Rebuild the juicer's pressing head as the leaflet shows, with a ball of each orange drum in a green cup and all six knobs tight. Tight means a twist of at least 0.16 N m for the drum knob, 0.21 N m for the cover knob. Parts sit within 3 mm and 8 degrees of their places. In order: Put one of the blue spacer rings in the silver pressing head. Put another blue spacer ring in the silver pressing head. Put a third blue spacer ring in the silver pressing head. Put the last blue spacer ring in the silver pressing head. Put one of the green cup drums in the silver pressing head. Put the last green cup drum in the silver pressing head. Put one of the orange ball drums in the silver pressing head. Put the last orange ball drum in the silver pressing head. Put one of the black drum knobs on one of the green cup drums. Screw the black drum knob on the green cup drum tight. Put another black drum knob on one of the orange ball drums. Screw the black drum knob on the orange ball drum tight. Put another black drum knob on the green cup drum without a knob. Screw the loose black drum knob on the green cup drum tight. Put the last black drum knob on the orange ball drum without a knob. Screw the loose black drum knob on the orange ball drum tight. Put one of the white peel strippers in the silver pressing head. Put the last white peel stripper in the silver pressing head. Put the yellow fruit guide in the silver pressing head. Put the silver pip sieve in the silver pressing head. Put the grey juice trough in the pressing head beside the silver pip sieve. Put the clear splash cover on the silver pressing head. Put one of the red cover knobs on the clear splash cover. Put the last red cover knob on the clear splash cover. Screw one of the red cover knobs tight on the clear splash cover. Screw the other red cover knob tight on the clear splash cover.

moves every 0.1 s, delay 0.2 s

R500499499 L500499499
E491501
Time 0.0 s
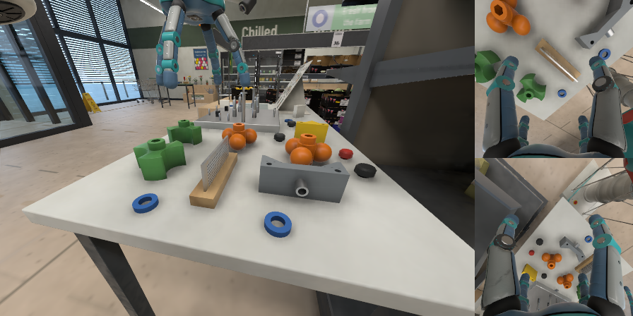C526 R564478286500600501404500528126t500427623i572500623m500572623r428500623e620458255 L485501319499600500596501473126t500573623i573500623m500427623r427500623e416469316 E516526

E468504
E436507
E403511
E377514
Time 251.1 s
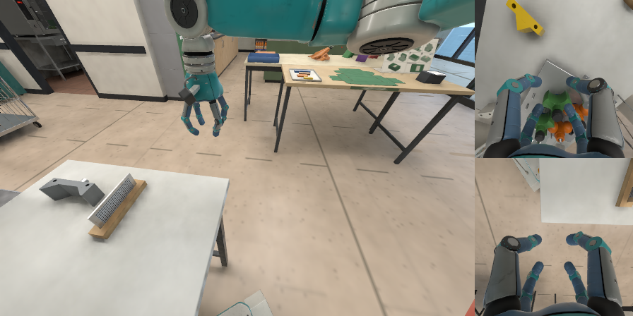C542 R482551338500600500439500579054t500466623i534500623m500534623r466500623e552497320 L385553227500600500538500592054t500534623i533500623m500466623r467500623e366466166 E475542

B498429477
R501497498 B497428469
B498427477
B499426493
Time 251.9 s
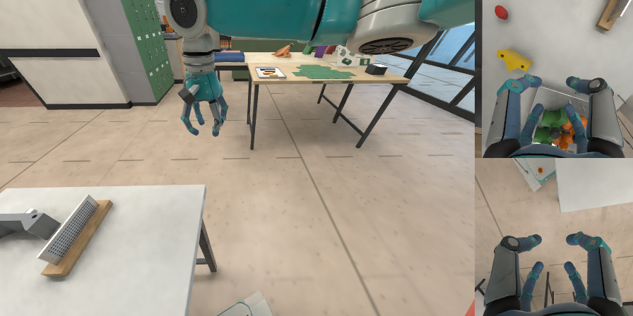C542 R481551338500600500439500579054t500466623i534500623m500534623r466500623e552497320 L385553227500600500538500592054t500534623i533500623m500466623r467500623e366465165 E475542

B478428456
L501498500 B472430437
R503499500 B467430424
L501499500 B461430415
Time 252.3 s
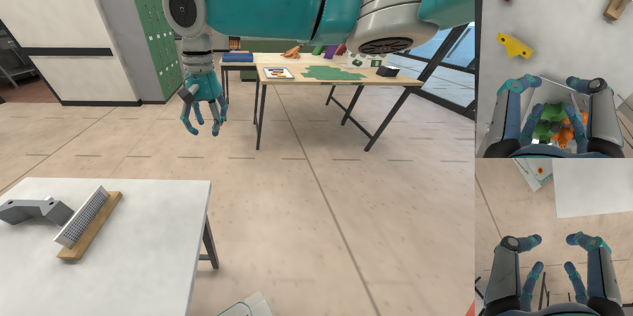C542 R481551338500600500439500579054t500466623i534500623m500534623r466500623e552497320 L385553227500600500538500592054t500534623i533500623m500466623r467500623e367465165 E475542

R501498499 B456430407
L500499500 B453429401
R501498499 B451428397
B449428395
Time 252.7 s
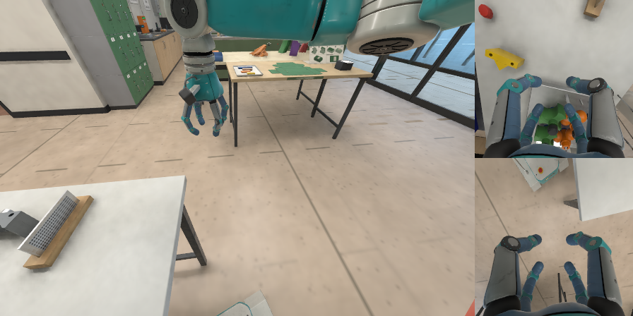C542 R482551338500600500439500579054t500466623i534500623m500534623r466500623e552497320 L385553228500600500538500592054t500534623i533500623m500466623r467500623e366466166 E475542

B448427393
R500498499 L500498499 B450425395
B453424400
B456423404
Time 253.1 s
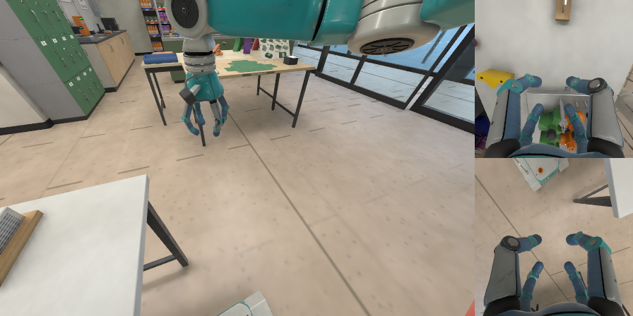C542 R482551339500600500439500579054t500466623i534500623m500534623r466500623e552497321 L385553228500600500538500592054t500534623i533500623m500466623r467500623e366466166 E475542

B461421411
L500499499 B467420422
B475418433
L500499499 B485417445
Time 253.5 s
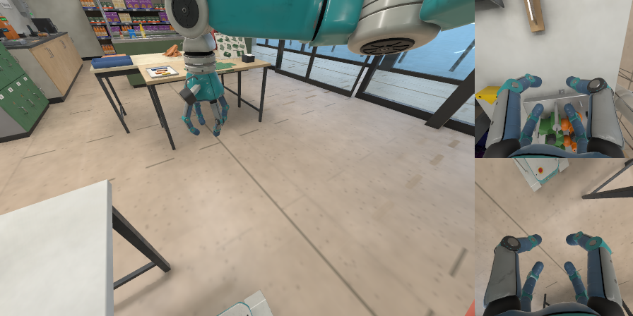C542 R482551339500600500439500579054t500466623i534500623m500534623r466500623e552497321 L385552228500600500538500592054t500534623i533500623m500466623r467500623e366466166 E475542

R499499501 B495416457
R498500502 L499499501 B501415468
R499500502 B503415486
B505415525
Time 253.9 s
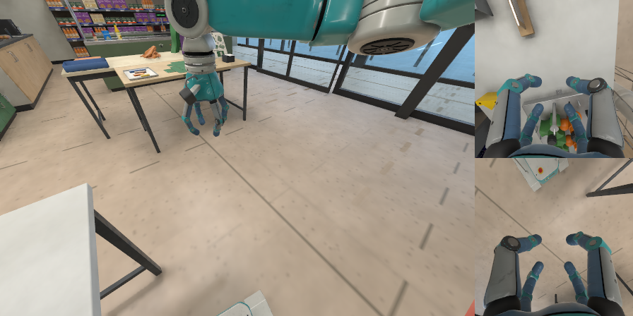C542 R481551338499600500438500579054t500466623i534500623m500534623r466500623e551497321 L385553228500600500538500592054t500534623i533500623m500466623r467500623e366466166 E475542

R497496496501499500500 L500499494 B502415546
B495419519
R503498498 B495422516
L501499504 B495422530
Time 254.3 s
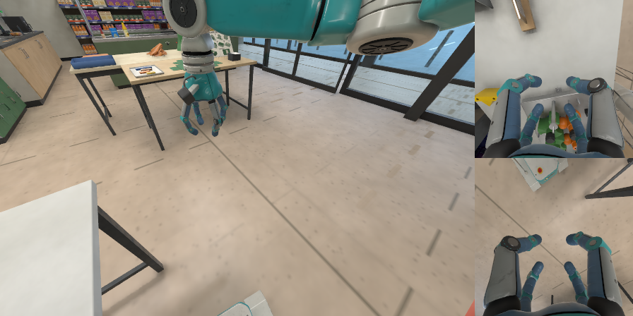C542 R481551338500600500438500579054t500466623i534500623m500534623r466500623e552497320 L385553227500600500538500592054t500534623i533500623m500466623r467500623e367465165 E475542

B495422540
B493423545
L502497496 B491426547
R501499500 B491429551
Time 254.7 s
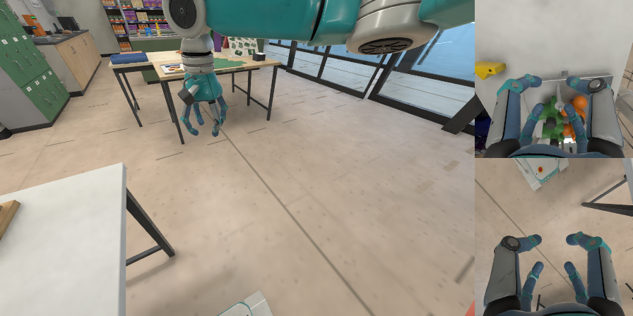C542 R481551338500600500438500578054t500466623i534500623m500534623r466500623e552497320 L385553227500600500538500592054t500534623i533500623m500466623r467500623e367465165 E475542

B491430559
B490431563
B487434562
B485437559
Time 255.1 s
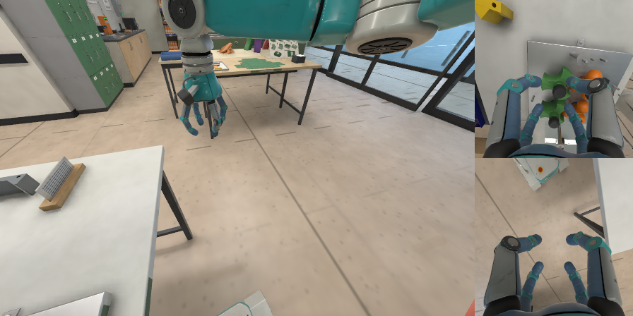C542 R481551338500600500438500578054t500466623i534500623m500534623r466500623e551497320 L385553227500600500538500592054t500534623i533500623m500466623r467500623e366465165 E475542

R500498500 B483440559
L499499500 B482443560
B483446556
B484450549
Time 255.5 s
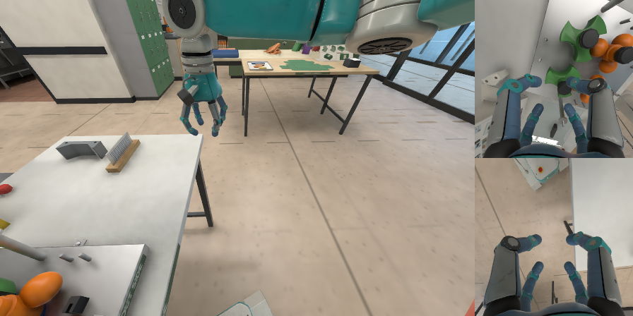C542 R481551338500600500438500579054t500466623i534500623m500534623r466500623e551497320 L385553227500600500538500592054t500534623i533500623m500466623r467500623e366465165 E475542

B485452544
B487454541
B489456535
B490458526
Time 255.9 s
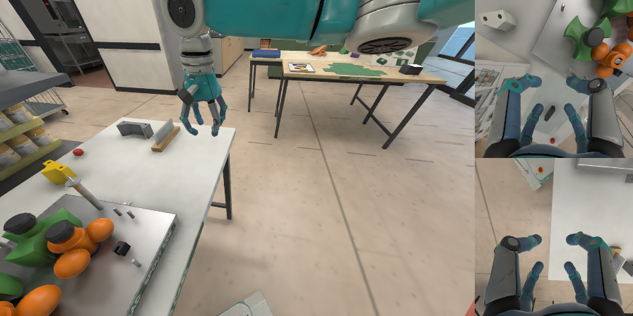C542 R481551338500600500438500579054t500466623i534500623m500534623r466500623e551497320 L385553227500600501538499592054t500534623i533500623m500466623r467500623e366465165 E475542

L500499501 B491460517
B493461509
R501499500 B496462499
L500498501 B498463493
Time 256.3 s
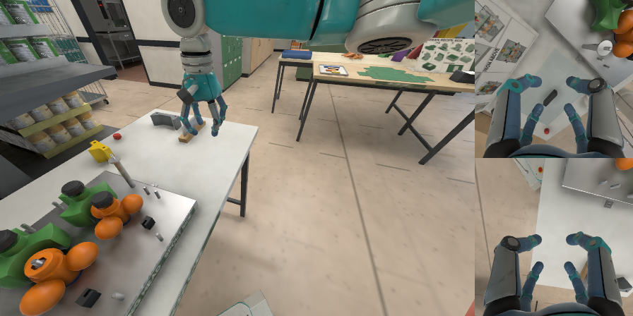C542 R481551338500600500438500578054t500466623i534500623m500534623r466500623e551497320 L385553227500600500538500592054t500534623i533500623m500466623r467500623e366465165 E475542

hold
hold
hold
hold
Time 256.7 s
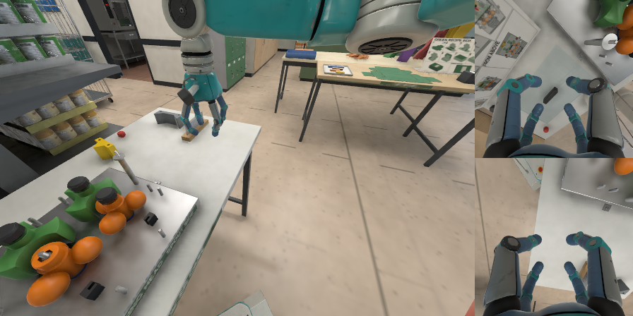C542 R481551338500600500438500579054t500466623i534500623m500534623r466500623e551497320 L384553227500600500538500592054t500534623i533500623m500466623r467500623e366465165 E475542

hold
hold
hold
hold
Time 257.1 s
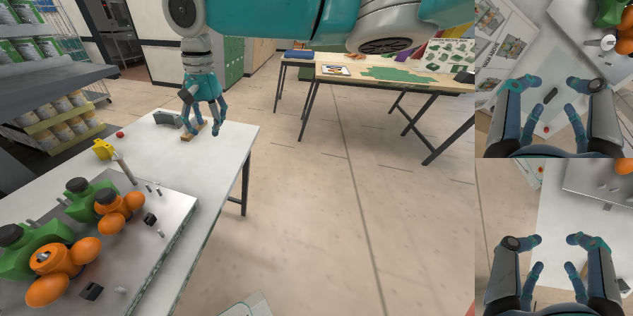C542 R481551338500600500438500579054t500466623i534500623m500534623r466500623e551497320 L384553227500600500538500592054t500534623i533500623m500466623r467500623e366465165 E475542

B500500500
E509501
E532503
E565505
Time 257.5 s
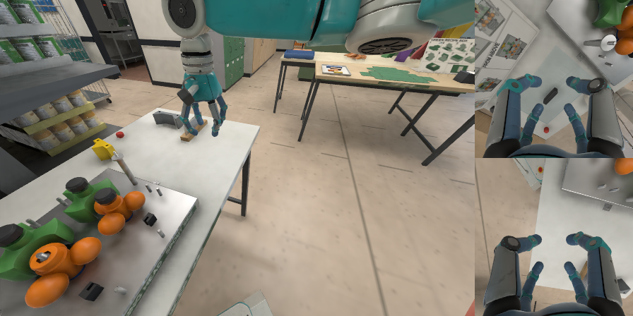C542 R481551338500600500438500578054t500466623i534500623m500534623r466500623e551497320 L384553227500600500538500592054t500534623i533500623m500466623r467500623e366465165 E475542

E599507
E624509
E637510
E634510
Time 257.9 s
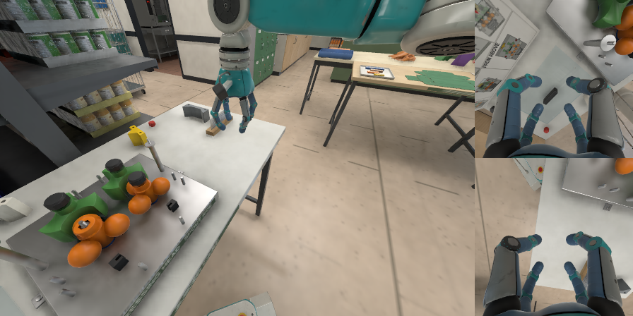C543 R505551340500600500457500590054t500466623i534500623m500534623r466500623e570497307 L387552252500600500557500582054t500534623i533500623m500466623r467500623e356465196 E488543

E617509
E586506
hold
hold
